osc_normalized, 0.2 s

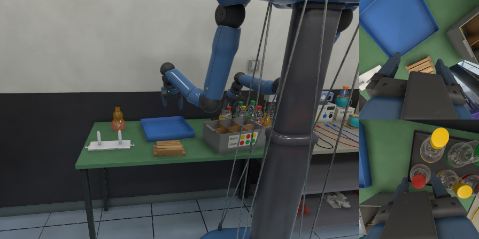R 622 3 163, 31 14 -94, 42 -91 0, 60. L 426 399 234, 24 -16 -96, -56 -83 0, 94. Base. Camera -874 500 636, 93 -10 -35, -10 -99 3

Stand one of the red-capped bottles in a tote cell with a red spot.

[0.001, 0.000, -0.055, -0.002, 0.004, -0.001, 0.34, 0.000, 0.000, 0.000, 0.000, 0.000, 0.000, -1.00, 0.000, 0.000, 0.000]
